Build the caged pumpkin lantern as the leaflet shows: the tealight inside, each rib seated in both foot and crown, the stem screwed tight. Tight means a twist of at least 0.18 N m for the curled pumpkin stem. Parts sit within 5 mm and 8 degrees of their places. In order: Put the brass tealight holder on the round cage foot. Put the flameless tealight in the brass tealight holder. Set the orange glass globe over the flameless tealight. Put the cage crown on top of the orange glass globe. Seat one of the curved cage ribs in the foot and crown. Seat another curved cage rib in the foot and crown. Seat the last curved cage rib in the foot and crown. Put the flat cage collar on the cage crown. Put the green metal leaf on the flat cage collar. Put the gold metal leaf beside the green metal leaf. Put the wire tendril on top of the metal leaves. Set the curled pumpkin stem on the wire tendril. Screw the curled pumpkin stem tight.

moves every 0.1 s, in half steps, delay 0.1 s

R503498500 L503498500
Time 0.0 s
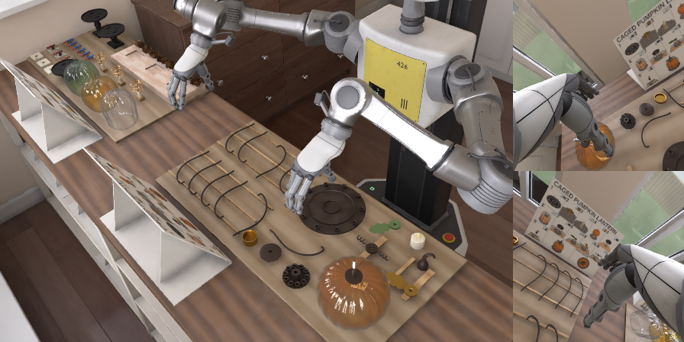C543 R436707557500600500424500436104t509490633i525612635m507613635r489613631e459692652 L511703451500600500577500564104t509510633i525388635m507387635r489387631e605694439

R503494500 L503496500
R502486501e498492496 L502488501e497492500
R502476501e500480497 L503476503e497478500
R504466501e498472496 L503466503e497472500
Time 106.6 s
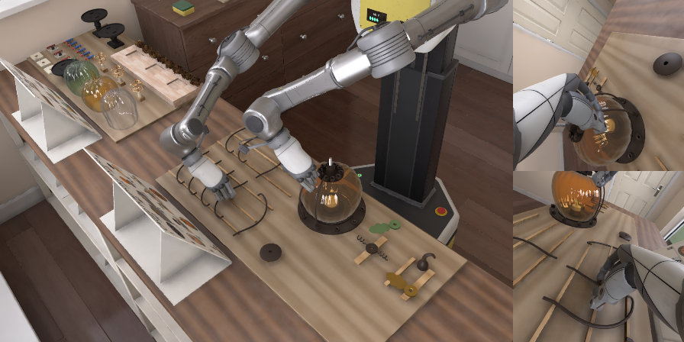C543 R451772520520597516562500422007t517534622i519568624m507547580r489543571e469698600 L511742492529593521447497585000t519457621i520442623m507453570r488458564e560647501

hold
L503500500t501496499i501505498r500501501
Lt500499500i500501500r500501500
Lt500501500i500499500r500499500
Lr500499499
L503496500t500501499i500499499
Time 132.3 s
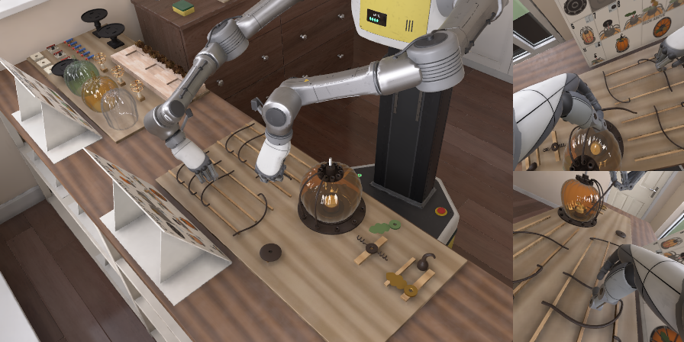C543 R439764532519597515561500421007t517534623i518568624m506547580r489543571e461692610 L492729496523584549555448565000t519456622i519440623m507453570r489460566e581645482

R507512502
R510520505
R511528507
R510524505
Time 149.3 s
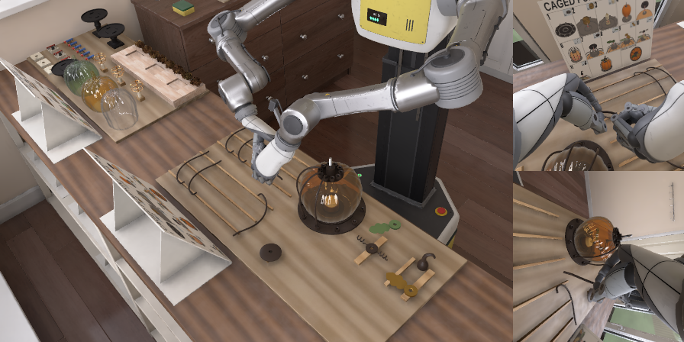C543 R482741512480580443595501469000t519544623i519558624m507548569r489546561e459697633 L486733501500586550575466557000t518459622i519441624m507453580r489457571e590653477

Rt503505498 Lt501489496i502510494m500500496r500500497
Rt503505498 Lt501489496m500500497r500500497
Rt503505498 Lt501489496i502510495m500500497r500500497
Rt503505498 Lt501490496m500500497r500500497
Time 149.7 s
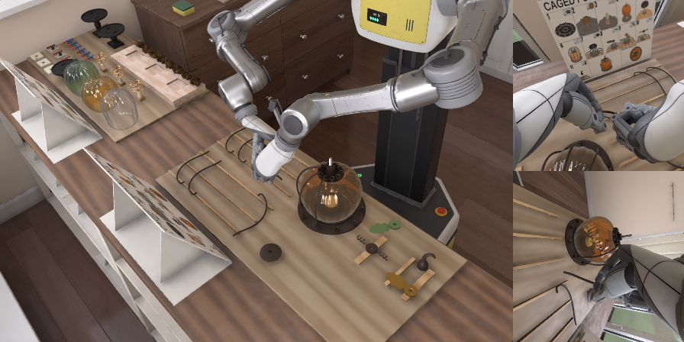C543 R482741512480580443595501469000t519544623i519558624m507548569r489546561e459697633 L486733501500586550575466557000t518458622i519442623m507453575r489456567e590653477

Rt503505498 Lt501490496m500500497r500499497
Rt503505498 Lt501490496m500500497r500499497
Rt503505498 Lm500500497r500502500
Rt503505498 Lr500502501
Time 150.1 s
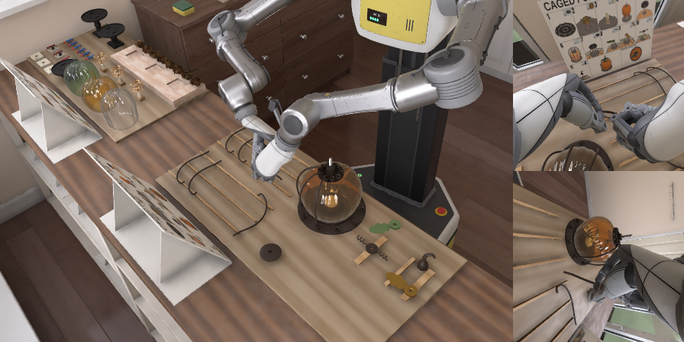C543 R482741512480580443595501469000t519544623i519558624m507548569r489546561e459697633 L486733501500586550575466558000t518458622i519442624m507453571r489456563e590653477

Rt502505498
Rt502505498 Lr500502501
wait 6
Rt501502499i500497499
R503498500501502502500t500499500i500499500
R503498500500500500500i500501500
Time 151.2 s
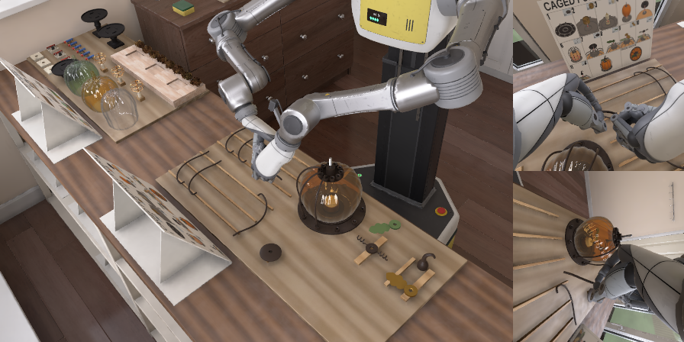C543 R482741512480580443595501469000t519544623i519558624m507548569r489546561e459697633 L486733501500586550575466558000t518458622i519442624m507453570r489459565e590653477

Rt500499500
Rt500497500i500503500m500500502r500499502
R503496503501502502500t499495500i499504500m500499503r500499504
R506486510t499493500i499507500m500499505r500499505
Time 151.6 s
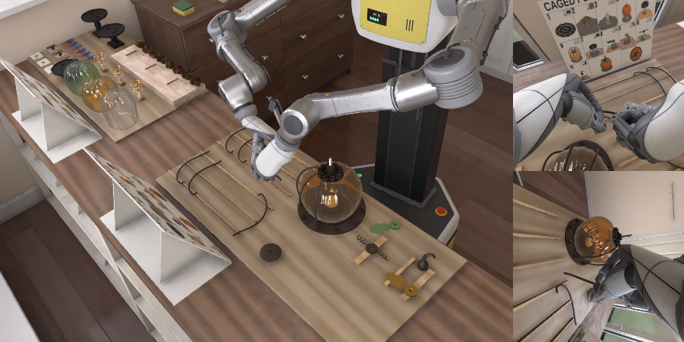C543 R482741512480580443595501469000t518543623i519560624m507548569r489546562e459697633 L486733501500586550575466558000t518457622i519442624m507453570r489459565e590653477

R508474519500500500500t499492500i499507500m500501505r500499506 L504500502498500501500
R511468535502500499500m500501505r500499505 L503508497496500501500
R514468551505504496500m500501504r500499504 L505516496493502501500
R511482572513510494500 L516514510486504502500
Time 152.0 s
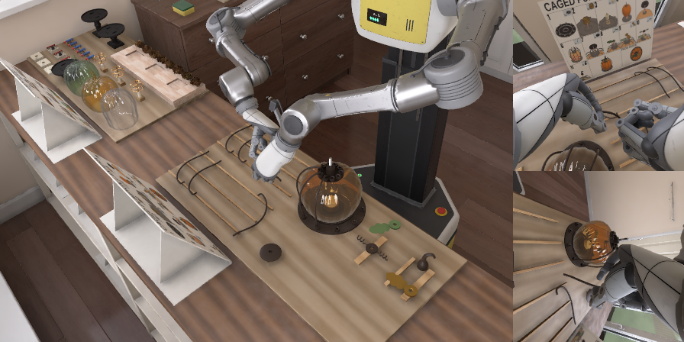C543 R483737516480580444595502468007t517535623i518568624m507548575r489544569e457695637 L486734500500587549575467558000t518457622i519442624m507453570r489459565e590653477

R508500587521514490500m500500502 L532506528476504502500
R508512593522518489500m500500502r500500501 L547496549466506503500
R506520594525520487500 L556488566459508504500e502490499
R502526592528518487500m500499501 L559484573455508506500e493492504
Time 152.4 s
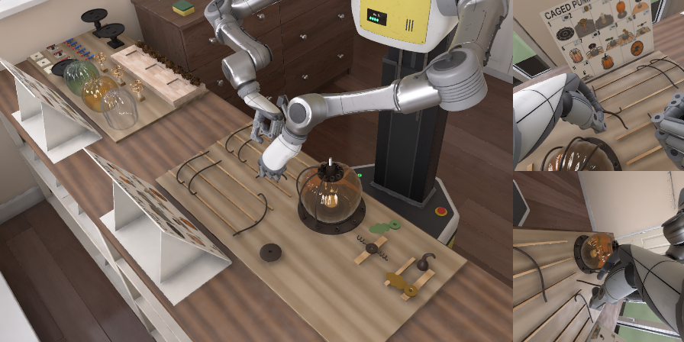C543 R485736534480588456591501459009t517533623i518568624m507548578r489543571e456690650 L491736505500594533577479560000t518457622i519442624m507453570r489459565e592654476

R498532588528518484500m500499501 L558484572455510506500e479496510
R493540582531520481500m500499501 L559492563460510505500e476504512
R485544575533522477500 L554500549467506504500e475508513
R470540567533522474500 L541508523479504502500e488512508
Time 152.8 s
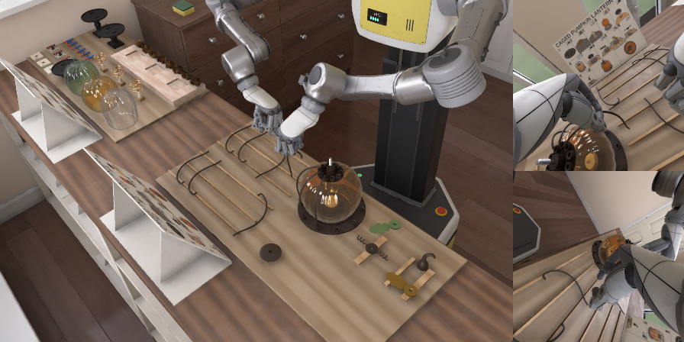C543 R484744555486597478584500446008t517533623i518568624m507547580r489543571e457686662 L503733519496600501581503558000t518457622i519442624m507453570r489459565e590653477

R457538560534524472500 L529516504489504499500e497514503
R442532552532526473500 L519512497
R433532548528526474500 L509504498499500498500
R441536545522524476500
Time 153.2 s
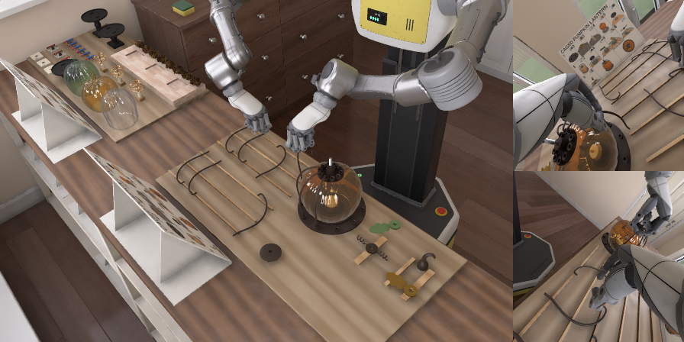C543 R476753569505600504573499431008t517533623i518568624m507547580r489543571e457682667 L510736521495599490583510555000t518457622i519442624m507453570r489459565e589655478

R457548539517518483500
R479546525509510492500
R496534511503506497500
R504518505
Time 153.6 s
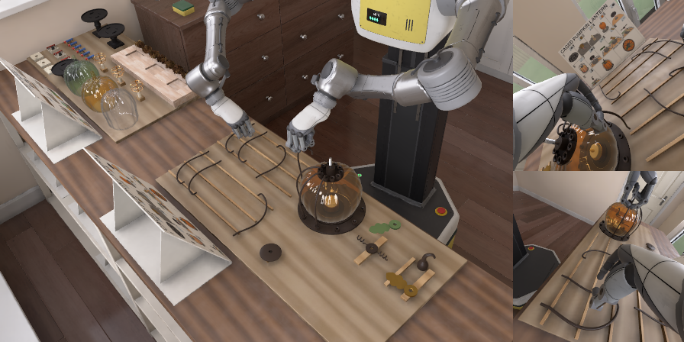C543 R466762577520597514562499422008t517533623i518568624m507547580r489543571e458685668 L509736521495599490583510556000t518457622i519442624m507453570r489459565e589655478

R504504502501500502500
hold
hold
hold
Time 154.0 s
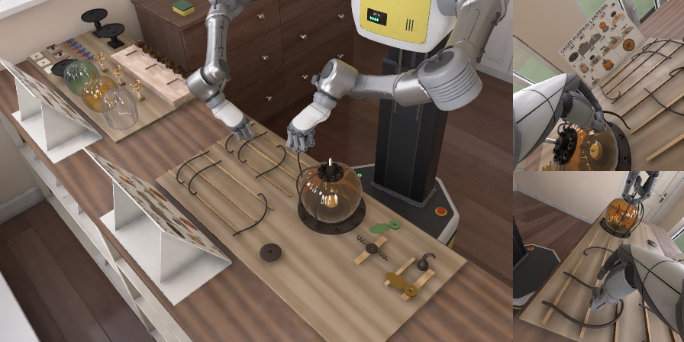C543 R466765578520597515562499421008t517533623i518568624m507547580r489543571e458686668 L510736521495599490583510556000t518457622i519442624m507453570r489459565e589655478

hold
R502496499
hold
R503496500
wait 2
R504504502 L508500494498498501500
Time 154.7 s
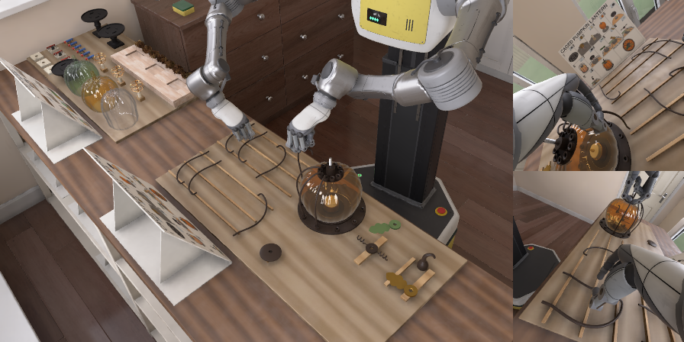C543 R466764578520597515562499421008t517533623i518568624m507547580r489543571e458686668 L510736521495599490583510556000t518457622i519442624m507453570r489459565e589655478

R507512502 L512502487498494501500
R507522502e501508492 L519504479500492503500
R508530504 L524506472498490504500
R508526504 L525508471497492503500
